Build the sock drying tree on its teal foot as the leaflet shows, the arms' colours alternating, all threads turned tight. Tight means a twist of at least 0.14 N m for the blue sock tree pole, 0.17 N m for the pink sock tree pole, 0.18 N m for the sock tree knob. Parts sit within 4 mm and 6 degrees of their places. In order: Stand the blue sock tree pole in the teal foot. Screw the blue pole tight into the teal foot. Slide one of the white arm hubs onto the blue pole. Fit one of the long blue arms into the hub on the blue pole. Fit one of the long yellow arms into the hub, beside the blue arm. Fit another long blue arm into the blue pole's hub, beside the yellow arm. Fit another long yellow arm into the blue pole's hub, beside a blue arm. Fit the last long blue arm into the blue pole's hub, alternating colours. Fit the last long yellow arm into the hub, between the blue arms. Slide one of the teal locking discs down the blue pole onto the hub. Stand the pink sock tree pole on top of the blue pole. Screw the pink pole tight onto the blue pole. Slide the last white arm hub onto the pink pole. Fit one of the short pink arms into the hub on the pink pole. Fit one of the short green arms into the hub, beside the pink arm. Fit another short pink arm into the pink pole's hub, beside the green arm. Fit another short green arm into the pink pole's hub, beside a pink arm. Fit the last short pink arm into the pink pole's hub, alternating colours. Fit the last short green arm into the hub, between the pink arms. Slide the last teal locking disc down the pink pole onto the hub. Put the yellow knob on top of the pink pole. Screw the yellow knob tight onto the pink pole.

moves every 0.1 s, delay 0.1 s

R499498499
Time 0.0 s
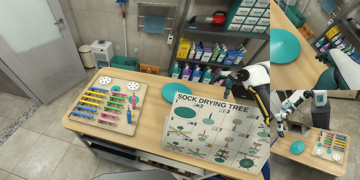C547 R609614363500600500494500600096t515488623i521606624m504606625r487607622l472604602e604593264 E496543

hold
Ri501500500r500489501l500498501
Ri502500500m501500500r500458494l502476507
Rm502500500r502437467l506446496
Rm502500500r503452448l507440467
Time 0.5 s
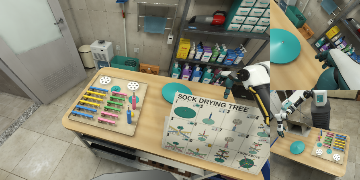C547 R609614363500600500494500600096t515488623i523605624m505606625r487574619l473587608e604593264 E496543

Ri501500500l505464455
Rl501491467
Rl500501486
Rr500500498l500501496
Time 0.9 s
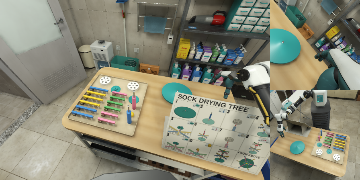C547 R609614363500600500494500600096t515488623i524605624m506606625r490540571l479538564e604593264 E496543

R499495499r500500496l500501497
R499490499e500493500
R499482499e498486500
R499474499501500500500e496479501
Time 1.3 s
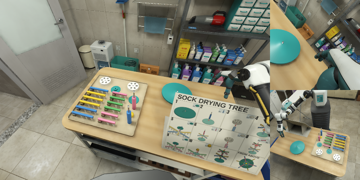C547 R609613363500600500494500600096t515488623i524605624m506606625r490540567l478539560e604594264 E496543

R499469498e496476502
R499469498e496477503
R499475499e496480503
R499479500e496481502
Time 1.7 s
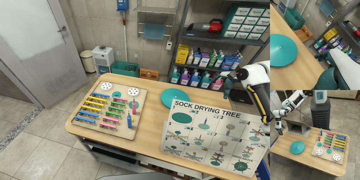C545 R609612366500600501494499600096t515488623i524605624m506606625r490540567l478539560e602595268 E496543

R499479499e496480501
R499477499e496479501
R498477499e496479501
R498478499e497479501
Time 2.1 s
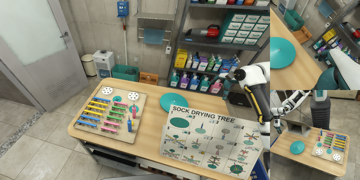C544 R608613368500600501494499600096t515488623i524605624m506606625r490540567l478539560e600596271 E496543

R499477499e497478501
R499477499e498478501
R499478499e498478501
R499480499e498479500
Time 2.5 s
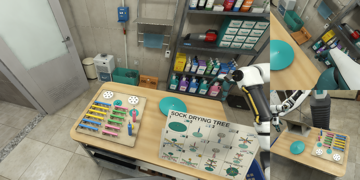C543 R608613370500600501494499600096t515488623i524605624m506606625r490540567l478539560e599597273 E496543

R499483499e498480499
R499489499e498486499
hold
hold
